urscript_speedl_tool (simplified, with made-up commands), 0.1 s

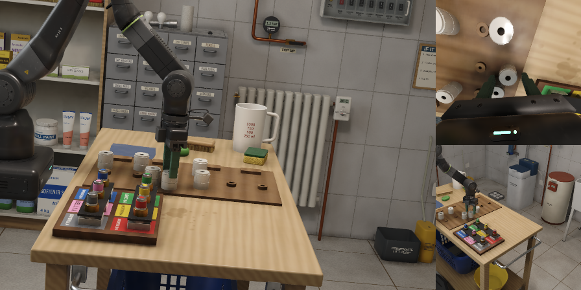R -70 539 1831, -1 100 0, 31 0 -95, 58. Base. Camera 1447, 3 24 97, 99 -10 0

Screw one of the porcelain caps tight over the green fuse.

speedl(in_tool([-0.003, -0.004, 0.036, 0.00, 0.00, 0.00]), a=5)
rq_move(120)
set_base([0.000, 0.000, 0.00])
